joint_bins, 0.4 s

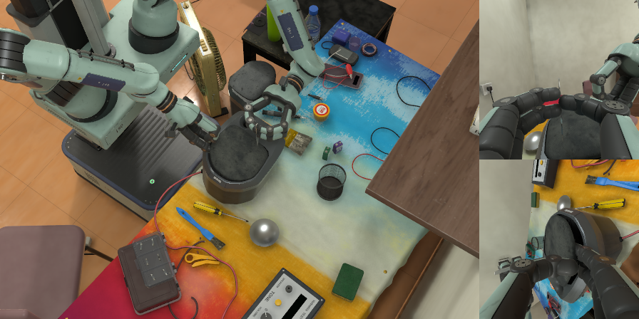R joints 12 13 37 143 -128 36 -78, 533 -103 902, 70 16 -70, -68 -16 -72, 0, tips 0 16 145, 15 30 187, -15 31 184. L joints -3 49 -10 98 -66 -99 153, 625 -33 945, 3 -100 5, -100 -4 -1, 0, tips 0 11 158, 15 -7 160, -15 -7 160. Torso joints 367. Camera 1105 -687 2341, -30 35 -89, 82 58 -4

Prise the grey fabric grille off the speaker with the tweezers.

129 136 127 131 113 136 137 0 128 128 128 128 128 128 128 128 128 128 128 128 128 128 128 128 0 128 128 128 128 128 128 128 128 128 128
